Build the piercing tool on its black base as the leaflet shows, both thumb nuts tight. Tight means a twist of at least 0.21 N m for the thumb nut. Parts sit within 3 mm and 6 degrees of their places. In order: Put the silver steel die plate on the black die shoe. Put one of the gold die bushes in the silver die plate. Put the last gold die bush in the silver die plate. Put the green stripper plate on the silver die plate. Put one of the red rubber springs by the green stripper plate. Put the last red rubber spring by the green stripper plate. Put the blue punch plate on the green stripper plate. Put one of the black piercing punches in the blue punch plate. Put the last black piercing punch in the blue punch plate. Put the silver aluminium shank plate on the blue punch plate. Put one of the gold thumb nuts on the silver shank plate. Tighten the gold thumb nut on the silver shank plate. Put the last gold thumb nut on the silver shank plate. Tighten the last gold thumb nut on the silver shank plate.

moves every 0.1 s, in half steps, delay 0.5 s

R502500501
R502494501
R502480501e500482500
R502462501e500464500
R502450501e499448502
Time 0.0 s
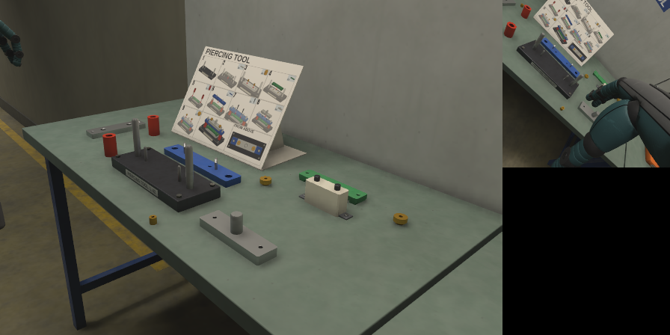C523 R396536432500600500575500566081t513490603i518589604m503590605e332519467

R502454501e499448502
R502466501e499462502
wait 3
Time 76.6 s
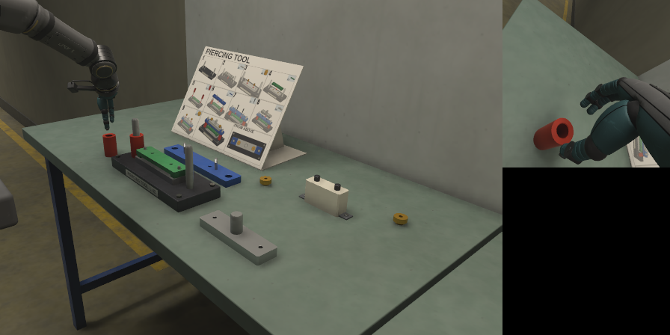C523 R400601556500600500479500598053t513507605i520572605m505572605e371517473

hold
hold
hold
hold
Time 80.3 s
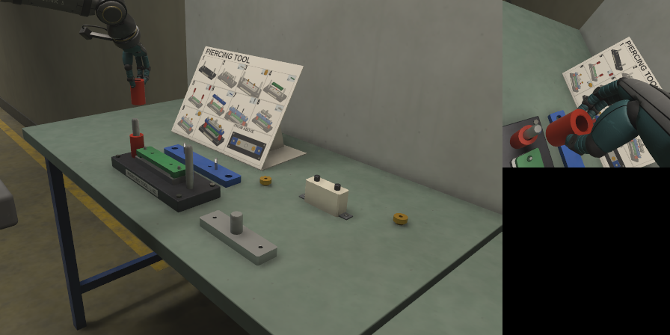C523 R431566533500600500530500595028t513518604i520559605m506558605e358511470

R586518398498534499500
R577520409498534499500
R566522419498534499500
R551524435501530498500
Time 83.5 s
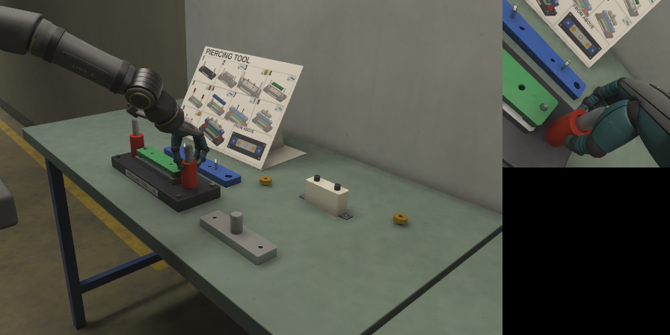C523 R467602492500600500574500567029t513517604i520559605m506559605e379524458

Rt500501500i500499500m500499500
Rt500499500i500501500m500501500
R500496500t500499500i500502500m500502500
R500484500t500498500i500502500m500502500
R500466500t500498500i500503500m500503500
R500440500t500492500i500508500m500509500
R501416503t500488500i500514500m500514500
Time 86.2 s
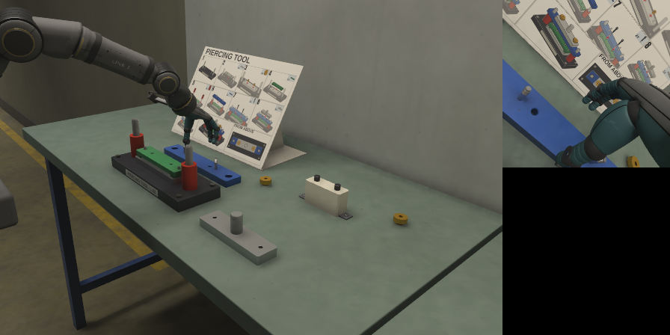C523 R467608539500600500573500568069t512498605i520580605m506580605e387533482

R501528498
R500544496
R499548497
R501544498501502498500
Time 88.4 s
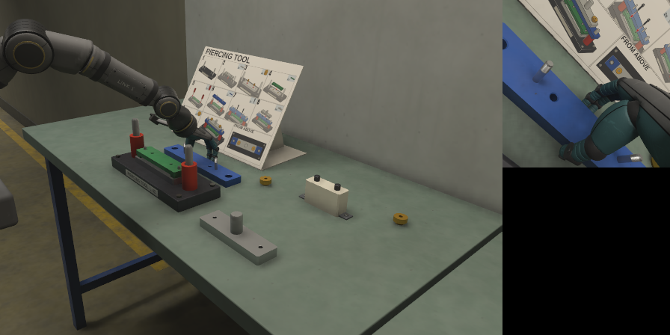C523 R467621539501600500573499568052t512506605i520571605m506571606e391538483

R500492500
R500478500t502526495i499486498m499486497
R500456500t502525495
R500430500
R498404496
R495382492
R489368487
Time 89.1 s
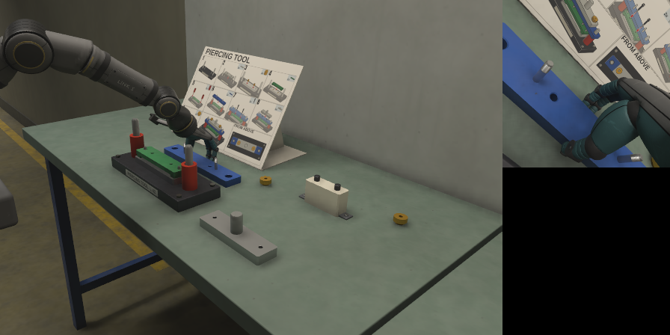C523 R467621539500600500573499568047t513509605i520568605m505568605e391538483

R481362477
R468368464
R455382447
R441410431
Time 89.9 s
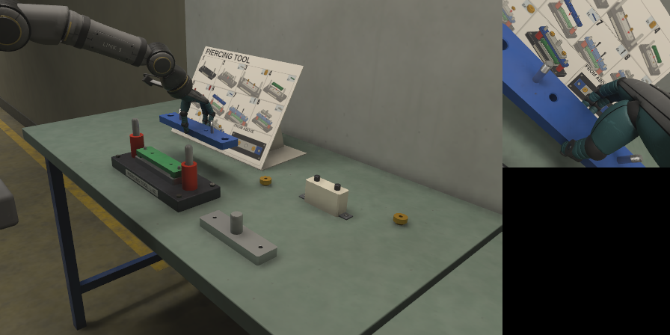C523 R465593536501600501573499568046t513509605i520568605m505568605e381525479

R459518452
R472514466499502502500
R484506481
R494500491
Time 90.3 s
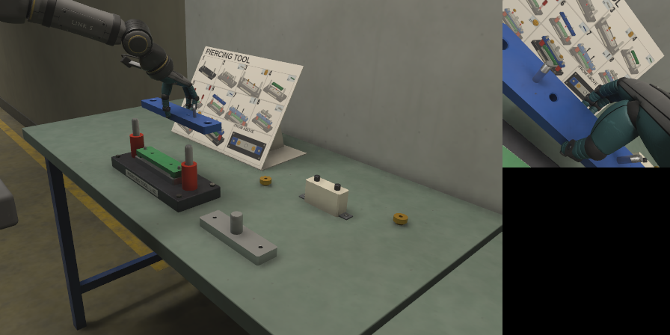C523 R455582524501600501573499568046t513509605i520568605m505568606e368516472

hold
hold
hold
R498496499
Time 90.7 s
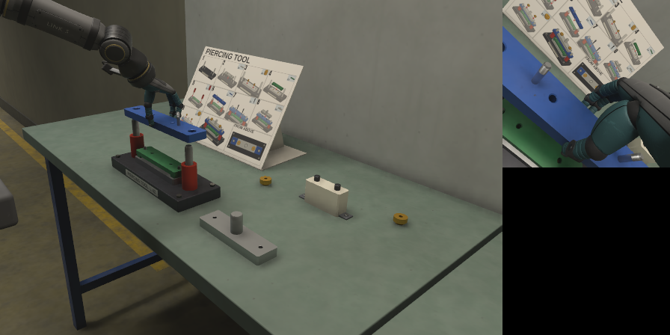C523 R447585516501600501573499568046t512509605i520568605m505568606e361512469

R498496499502502501500
R498500499
R498502499
R498506499t503526495
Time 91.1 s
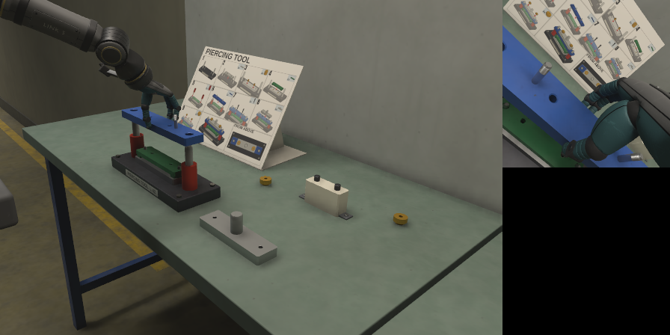C523 R447585515500600500574499567046t512509605i520568605m505568606e360512469

R500508500
R500512500
R500516500
R500524500
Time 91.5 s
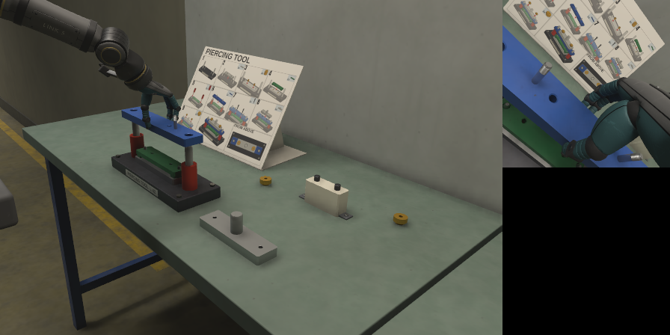C523 R446586515500600501574499567046t512509605i520568605m505568606e360512469

R500530500
R500534500
R500534500
R498528499
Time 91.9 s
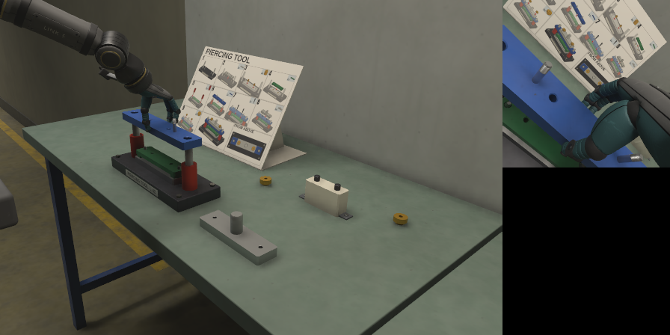C523 R446588515500600501574499567046t512509605i520568605m505568606e360512469

R498522499
R498516499
R500508500500502500500
R500502500
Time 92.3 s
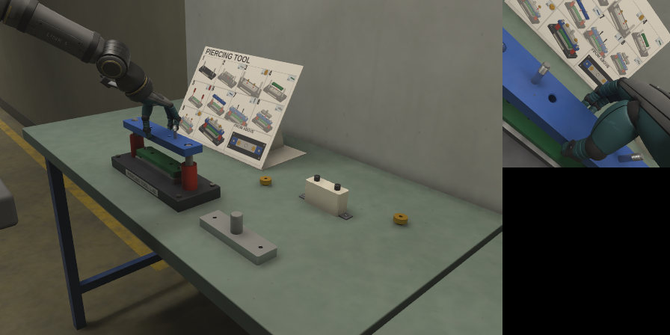C523 R446593515500600501574499567046t512509605i520568605m505568606e363513469

hold
hold
R500500500t502520497i499490498m500490497
Rt501507500i500497500m500497500
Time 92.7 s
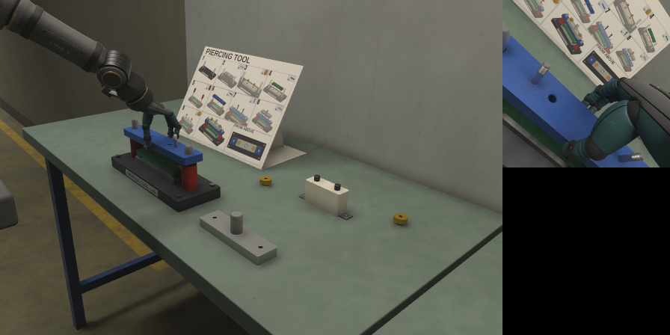C523 R446598515500600501574499567046t512509605i520568605m505568606e365514468

Rt500499500i500501500m500501500
R500496500t500499500i500501500m500501500
R500484500t500499500i500502500m500502500
R500468500t500498500i500502500m500502500
R506446506t500495500i500506500m500505500
R516434517t501492500i500509500m500509500
R534440540t501494500
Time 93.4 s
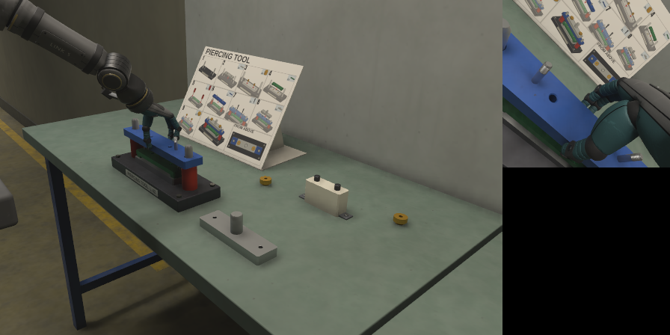C523 R446599515500600501575499566049t512507605i520568605m506569606e365514469

R551458562t501497500
R559482572
R555500567t500501500m500500499
R538506545
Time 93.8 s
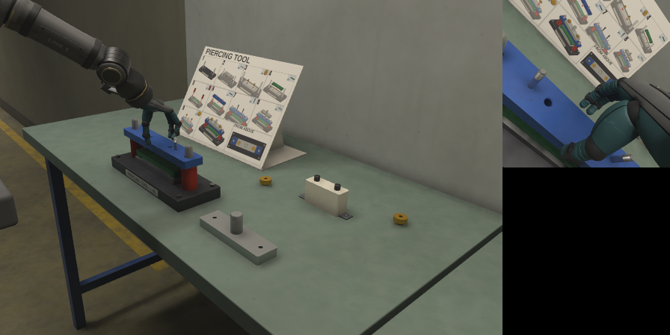C523 R446594515500600501575499566054t512505605i520572605m506572606e363513469

hold
hold
R502500501
hold
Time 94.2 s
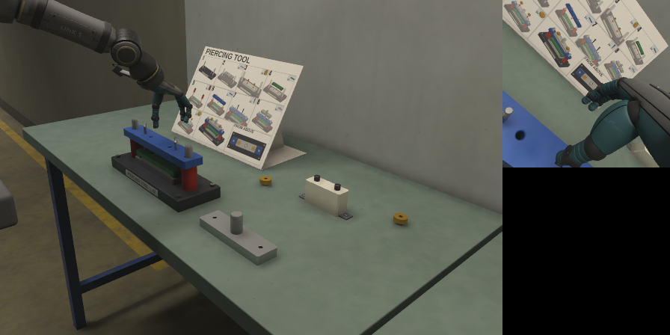C523 R453587523500600501575500566067t513499605i520579605m506579606e368515472

hold
B500498500
B502492500
B504482500
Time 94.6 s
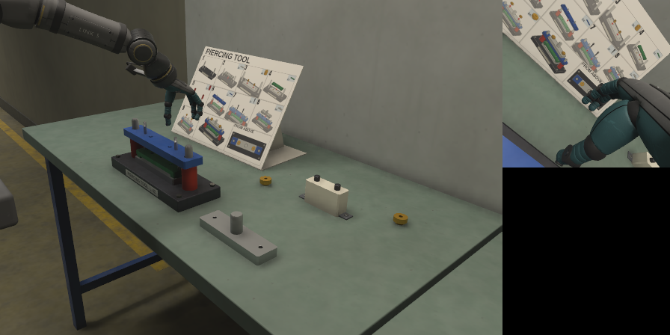C523 R458587528500600501575500566066t513500605i520579605m506579605e373519475

B506471500
B508461500
B510453500
B511445500
B512439500
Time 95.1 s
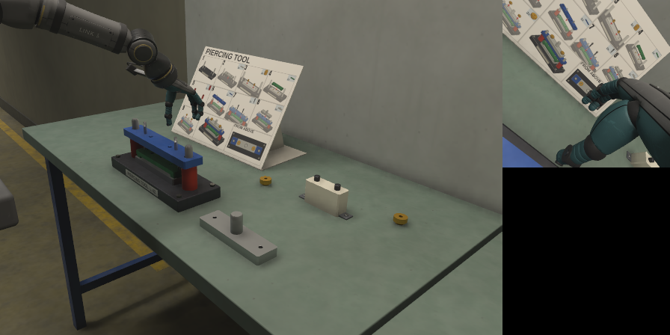C523 R459587528500600501575499566066t513500605i520579605m506579605e374519474

B513434500
B515430500
B515428500
B515427500
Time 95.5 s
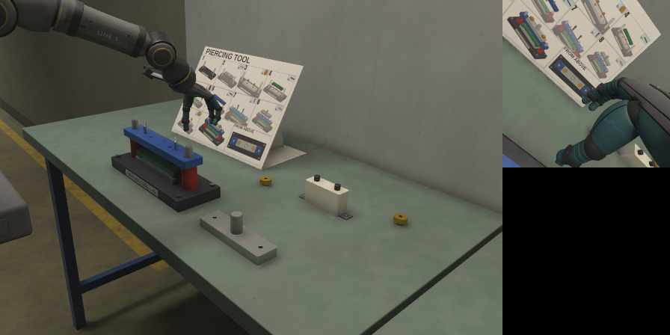C523 R472587517500600501575499566066t513500605i520579605m506579605e385519466

B514429500
R500498500 B514431500
B514435500
B513440500
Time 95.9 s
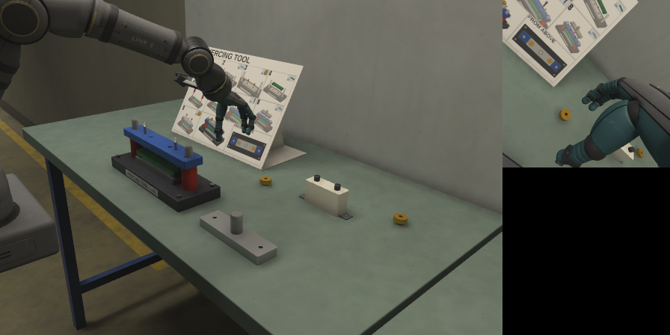C523 R494587501500600501575499566066t513500605i520579605m506579605e407519450

B511447500
B509455500
B507463500
B506473500
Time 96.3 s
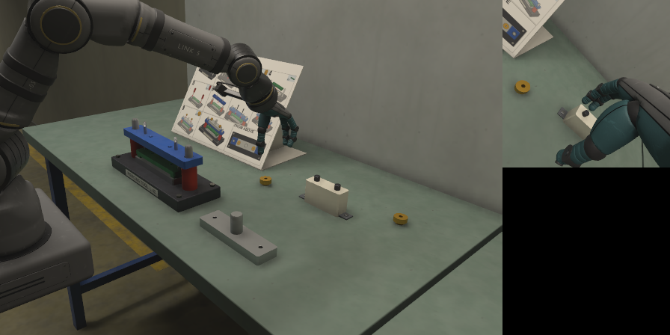C523 R518587483500600501575499566066t513500605i520579605m506579605e430519432

B504483500
hold
hold
hold
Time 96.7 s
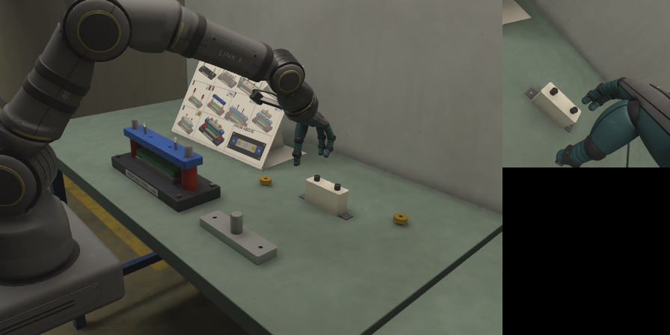C523 R535587470500600501575499566066t513500605i520579605m506579605e448519418

hold
hold
R512510515t500502500i499497500m500496500
R523522531t500508500i500491500m500491500
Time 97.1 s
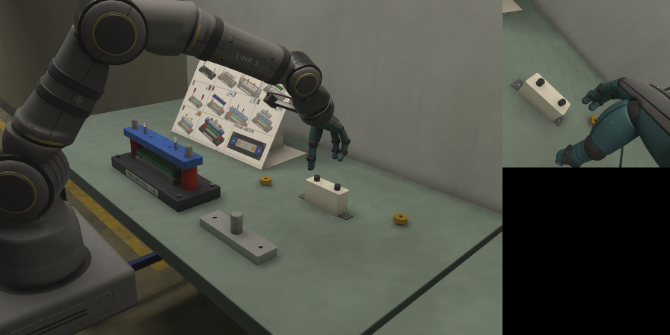C523 R540587467500600501575499566066t513500605i520579605m506579605e455519413

R536534548500498500500t500511500i500488500m500488500
R543542557t500511500i500489500m500488500
R544542558t500510500m500493500
R540538553498498499500t500503500i500495500m500495500
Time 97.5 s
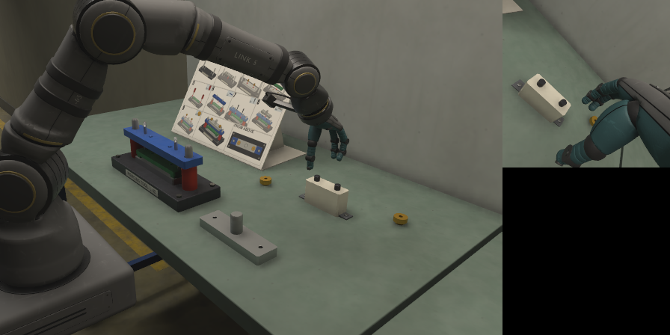C523 R540587467500600501575499566066t513500605i520579605m506579605e455519414

R534532544t500503500i500496500m500497500
R527524533t500503500
R518516520t500506499i500497499m500498499
Rt500502500i500499500m500499500
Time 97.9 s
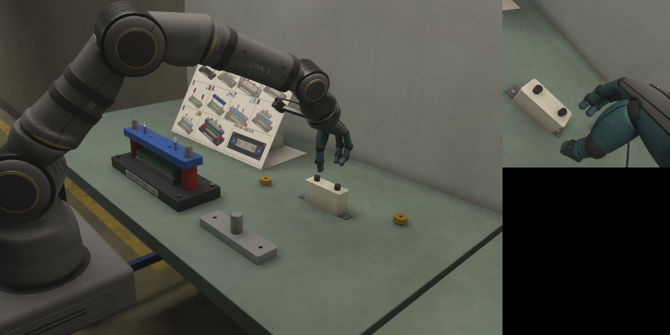C523 R545593474500600501574500567043t513511605i520567605m506566605e460523417

Rt500505499i500497500m500497500
Rt500499500i500501500m500500501
Rt500499500
hold
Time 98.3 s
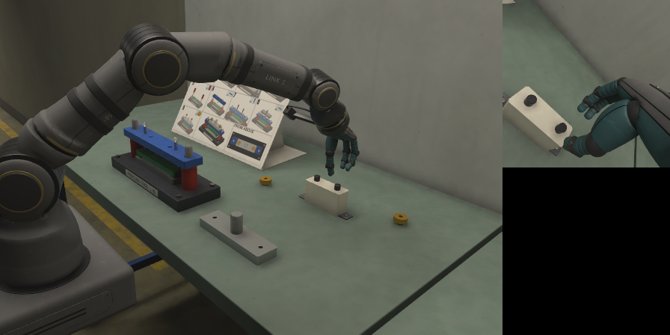C523 R550598481500600500574500567034t513515605i520562605m506562605e467531423

R500506500
R500518500
R500532500500498500500
R500542500
R500542500
R498536499
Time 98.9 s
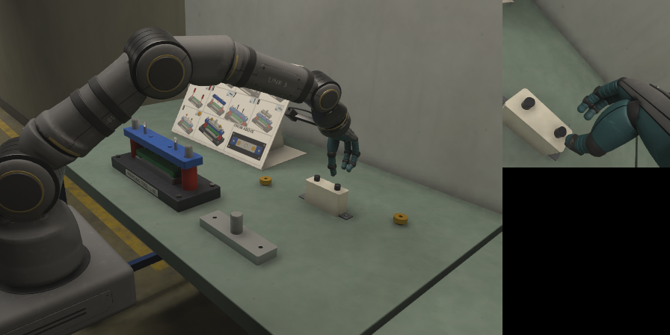C523 R551598482500600500574500567031t513517604i520562605m506561605e468533424

R500524500
hold
R500506500
hold
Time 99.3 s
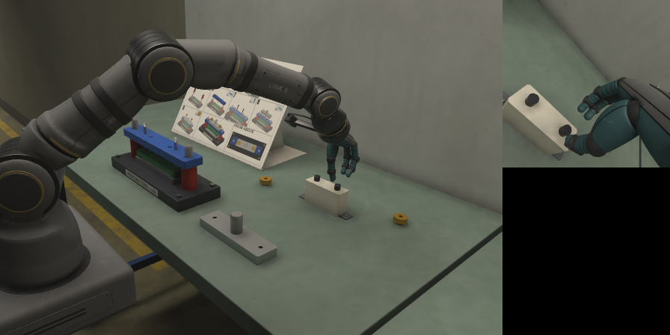C523 R551602482500600500573500568032t513517604i520562605m506561605e469534424

hold
hold
Rt500503500i500498500m500497500
Rt500505500i500496500m500495500
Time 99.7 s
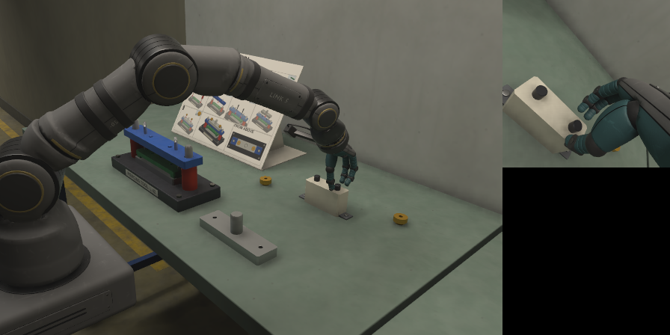C523 R551607482500600500573500568032t513517604i520562605m506561605e470536424

Rm500495500
Rt500504500i500496500m500495500
Rt500504500i500496500m500495500
Rt500504500i500496500m500494500
Rt500504500i500496500m500494500
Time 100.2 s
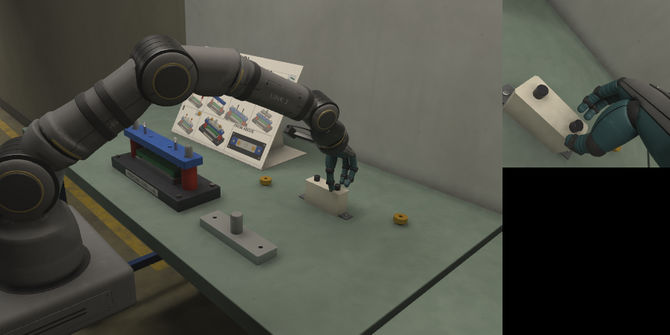C523 R551608482500600500573500568029t513518604i520561605m506560605e470536424

Rt500504500i500496500m500494500
Rt500504500i500496500m500494500
Rt500499500i500496500m500494500
Ri500496500m500499499
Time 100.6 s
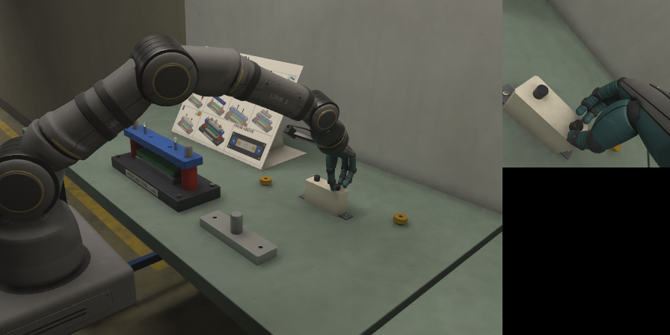C523 R551608482500600500573500568019t513524604i520556605m506553606e470536424

Ri500496500
Ri500495500
Ri500495500
Rt500504499i499499499m499498499
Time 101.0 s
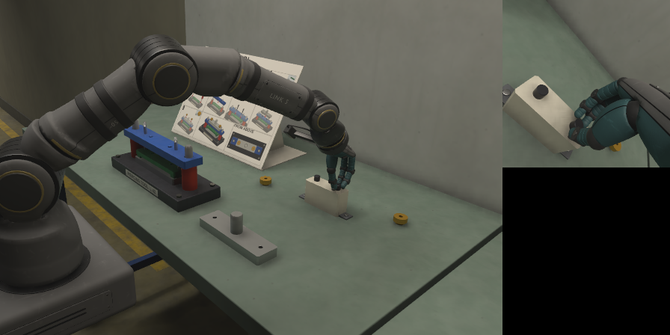C523 R551608482500600500573500568010t513526605i520551605m506547606e470536424

Rt500508498i499498499m499497499
R500496500t501510498m499496499
R500482500t501507498m500497499
R500464500t501507498i499496498
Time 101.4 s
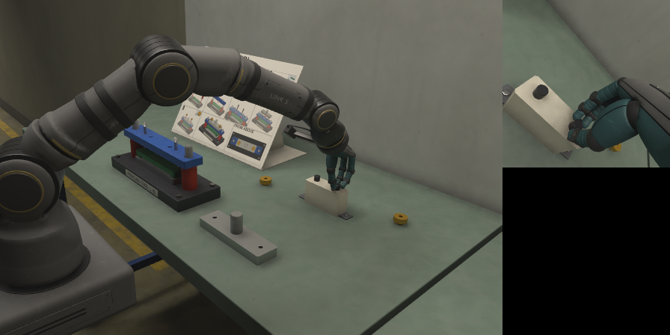C523 R551608482500600500573500568010t513525605i521547606m506547605e470536424

R500440500
R497418501
R483398508
R462392519
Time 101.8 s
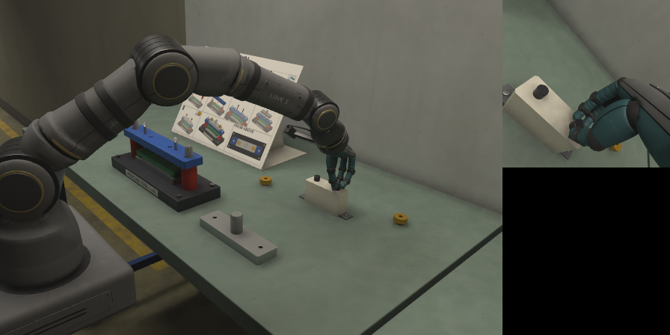C523 R551607482500600500573500568007t513527604i520548606m505546605e470536424

R430404534
R401424547
R382446554
R370460559t500507498m500496498
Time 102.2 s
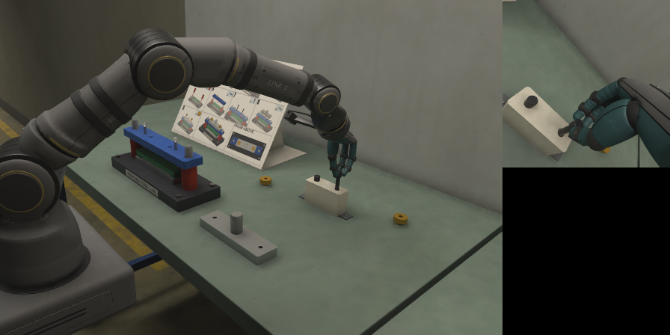C523 R551598482500600500573500568007t513527604i520548605m505546605e468533424

R367468559t500508498i499495498
R366474558t500509497m500495497
R365478556
R365480556m499495498
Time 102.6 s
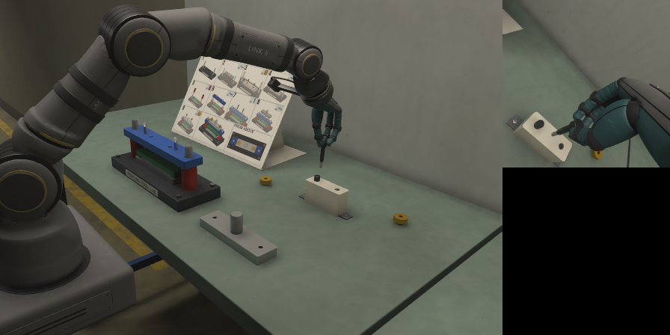C523 R540583488501600500573499568007t513527604i520548605m505546605e460525424

R364480553t500508498i499496499m499496498
R363482552t500510498i499495499
R361482551
R360482548
